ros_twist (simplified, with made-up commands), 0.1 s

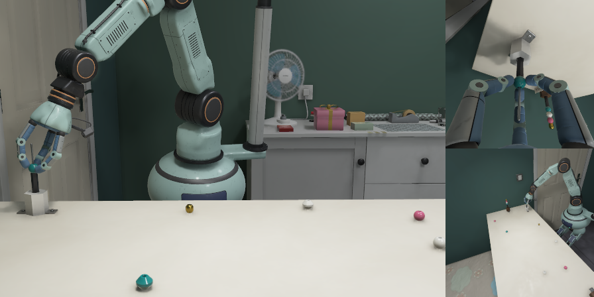R 306 -445 116, 16 -42 -89, 97 -7 21, 20, tips 0 -20 146, 17 10 146, -13 7 146. Base. Camera 1399 -231 349, -96 20 -19, 21 98 -1

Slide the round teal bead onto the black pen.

twist: {linear: {x: 0.001, y: -0.001, z: 0.063}, angular: {x: -0.10, y: -0.07, z: 0.00}}
gripper: {position: 0.030}
thumb: {thumb_x: 0.000, thumb_y: -0.026, thumb_z: 0.000}
index: {index_x: 0.016, index_y: 0.013, index_z: 0.002}
middle: {middle_x: -0.034, middle_y: 0.018, middle_z: 0.000}
cmd_vel: {linear: {x: 0.000, y: 0.000}, angular: {z: 0.00}}
